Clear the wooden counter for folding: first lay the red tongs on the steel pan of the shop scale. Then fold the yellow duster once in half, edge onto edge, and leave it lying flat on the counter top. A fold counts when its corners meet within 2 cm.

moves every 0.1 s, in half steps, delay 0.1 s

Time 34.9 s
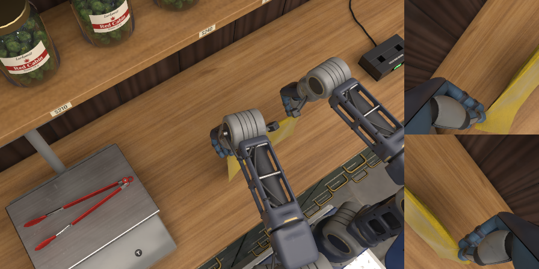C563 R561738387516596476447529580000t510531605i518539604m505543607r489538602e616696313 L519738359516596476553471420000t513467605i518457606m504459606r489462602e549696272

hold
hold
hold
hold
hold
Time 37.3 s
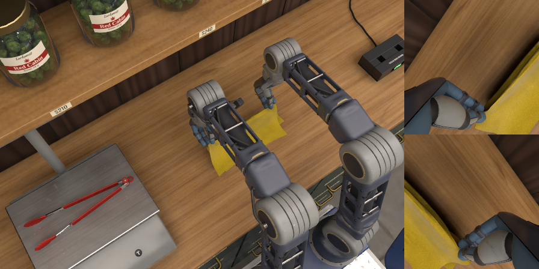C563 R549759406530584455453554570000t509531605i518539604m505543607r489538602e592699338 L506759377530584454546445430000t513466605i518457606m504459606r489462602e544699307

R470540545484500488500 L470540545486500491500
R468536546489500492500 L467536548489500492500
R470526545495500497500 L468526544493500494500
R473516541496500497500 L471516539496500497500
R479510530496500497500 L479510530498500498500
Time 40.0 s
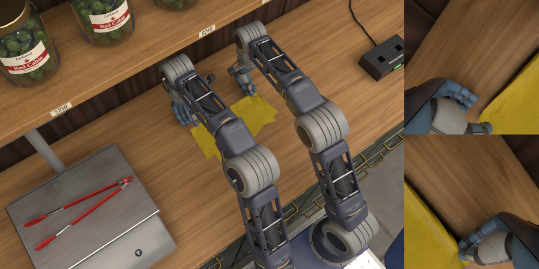C563 R538770423537574444459567562000t509531605i518539604m505543607r489538602e573714363 L494767396537575444542433438040t513484604i517433606m504430606r490437602e530717336

L497452495516498510500i500504500m500504500
L506454483523498517500m500511499
L512466470525498519500i500503500m500512499
L514480462525498518500
L515492460527498518500
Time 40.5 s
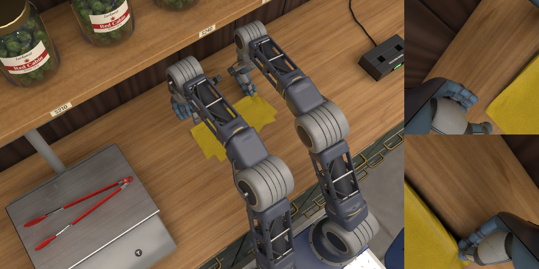C563 R538770423537574444459567562000t509531605i518539604m505543607r489538602e573714363 L494757393527587460550451428035t513484604i517437606m504436606r490437602e535709326

L516500461526498520500
L517506459525498519500
L517510457525498518500
L516510461525496518500
L515510466525496518500
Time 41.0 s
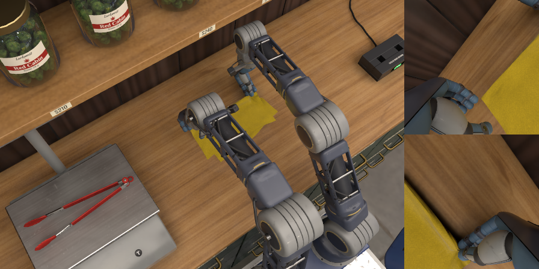C563 R538770423537574444459567562000t509531605i518539604m505543607r489538602e573714363 L498759383512598483558480421034t513484604i517438606m504438606r490437602e545698301

L517516467521498515500
L520522463514500511500
L519524469509500508500
L513522478507500504500
L507514487
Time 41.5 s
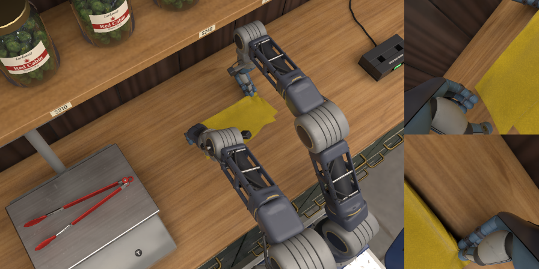C563 R538770423537574444459567562000t509531605i518539604m505543607r489538602e573714363 L502764375501600499560499420034t513484604i517438606m504438606r490437602e548696282

hold
L502498500500500502500
hold
L500498498
L500500498
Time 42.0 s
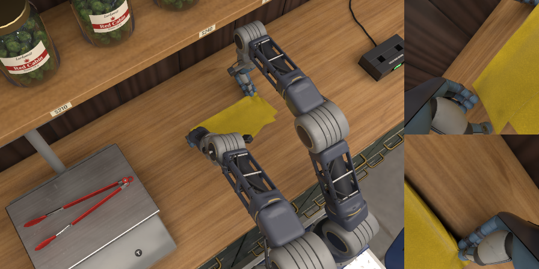C563 R538770423537574444459567562000t509531605i518539604m505543607r489538602e573714363 L502766374500600500560500420034t513484604i517438606m504438606r490437602e548696281

L504514503
L507528506
L505528503
L502520500
L500512498
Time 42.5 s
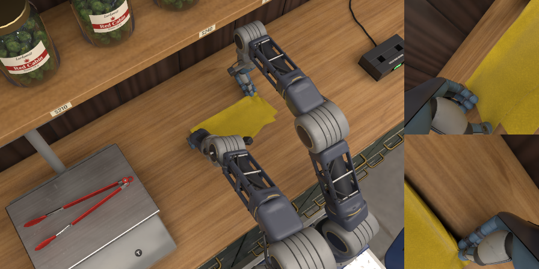C563 R538770423537575444459567562000t509531605i518539604m505543607r489538602e573714363 L503771375500600500560500420034t513484604i517438606m504438606r490437602e548696283

L501510496
Lt500499500
Li501499500
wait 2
L502508498t500496500i500504500m500506500r500504500
L502506498
L503504496t500496500i500504500m500506499r500504500
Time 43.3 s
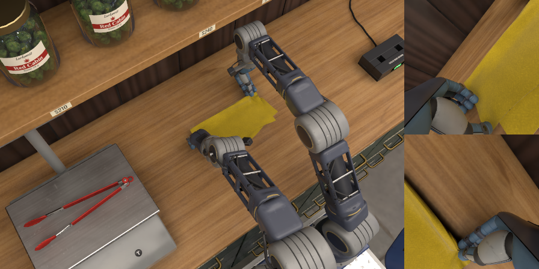C563 R538770423537574444459567562000t509531605i518539604m505543607r489538602e572714363 L503771375500600500560500420032t513484604i518439605m504439606r490438602e548696283

Lt500496500i500505500m500506499r500504500
L501504496t500496500m500505500r500504500
Lt500496500i500505500m500504500r500504500
Lt500496500i500505500m500504500r500504500
Lt500495500i500505500m500505500r500504500
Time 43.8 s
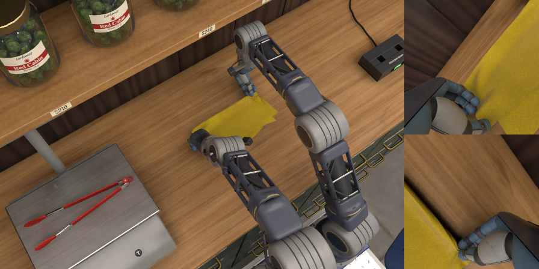C563 R538770423537574444459567562000t509531605i518539604m505543607r489538602e573714363 L503771375500600500560500420020t513479604i518444605m504448605r490445602e548696283

Lt500495500i500505500r500504500
Lt500495500i500505500m500505500r500504500
Lt500495500i500506500m500505500r500504500
Lt500495500i500506500m500505500r500504500
Lt500495500i500506500m500505500r500504500
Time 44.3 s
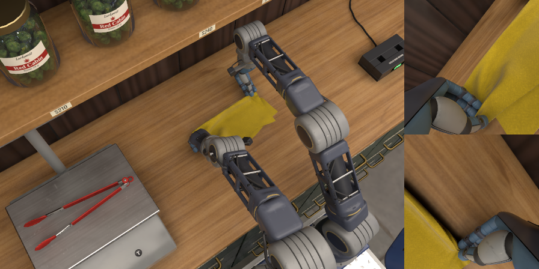C563 R538770423537575444459567562000t509531605i518539604m505543607r489538602e573714363 L503771375500600500560500420007t513473605i518451606m504455605r490451602e548696283

L503504496t500495500i500506499m500505500r500505500
Lt500494500i500507498m500504500r500505500
Lt500493499r500505500
L501504496t500491497m500504498r500505500
Lt502478491i498513495m501508496
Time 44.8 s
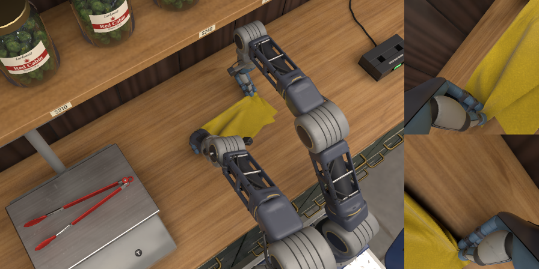C563 R538770423537574444459567562000t509531605i518539604m505543607r489538602e573714363 L503771375500600500560500420000t513469606i518456606m503459607r489458602e548696283

Lt504468483i497520490m501511493
Lt505465480i498522489m501512493
hold
hold
hold
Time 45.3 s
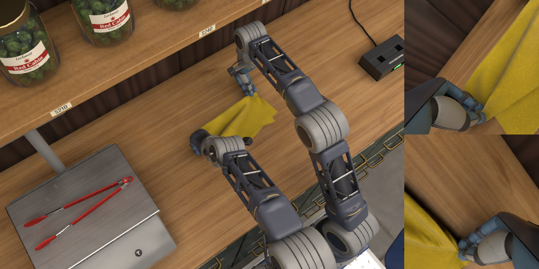C563 R538770423537575444459567562000t509531605i518539604m505543607r489538602e573714363 L503771375500600500560500420000t512466604i518456606m504466603r489462602e548696283

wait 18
L502502498
R500498500 L503494496498498500500
L506486493
R498498500 L512478490500494500500m501505497
R496498501 L519476488500490500500
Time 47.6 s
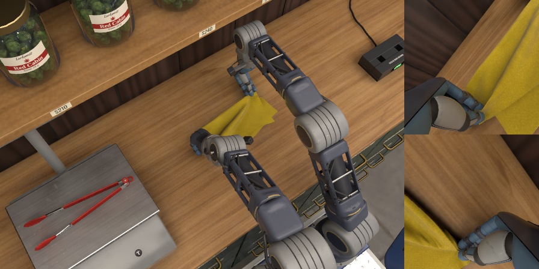C563 R538770423537574444459567562000t509531605i518538604m505543607r489538602e572714363 L503770375500600499561499420000t512466604i518456606m504467603r490462602e548696282

R494500501 L523482486500488500500
R491498502 L526492483500488500500
R491498502 L528500483500488500500
R493498503 L528506485500488500500
R496498501 L525512489500488500500
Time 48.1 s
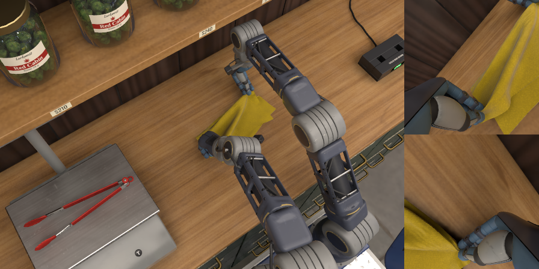C563 R535770424537575445459567562000t509531605i518538604m505543607r489538602e571716365 L510767371500600499569499427000t512465604i518456606m504467603r490462602e550696277

R496498501 L520514490500490500500
L514510493
L509506496500498500500
R500498498
L502500498
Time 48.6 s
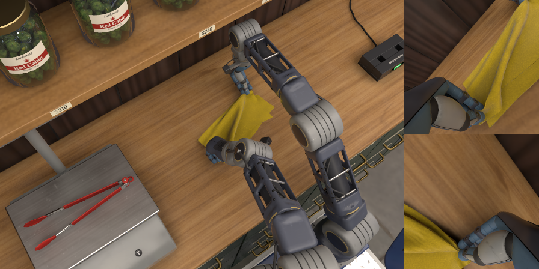C563 R534770424537574444459567562000t509531605i518538604m505543607r489538602e570717365 L514770369500600499574499433000t512465604i518456606m504467603r490462602e551696275

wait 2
Rt508537480
Rt506526488i499491495m499494495r499506501
Rt504503498i500509501m498510500r499515502
Rt504485500i501519502m499516499r499522501
Rt506482500i502522501m500514499r500515500
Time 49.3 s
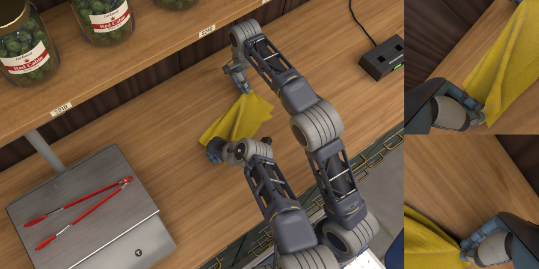C563 R534770424537574444459567562001t508532604i516544605m504548606r488548603e570717365 L514770369500600499574499433000t512465604i518456606m504467603r490462602e551696275

Rt503484500i502517500m500511499r501507499
R500502500498500500500t501494499i501508499m500515500r501505499
Rt500499500i501507500m499516501
Ri500507500m499516502
Ri500507501m499517503
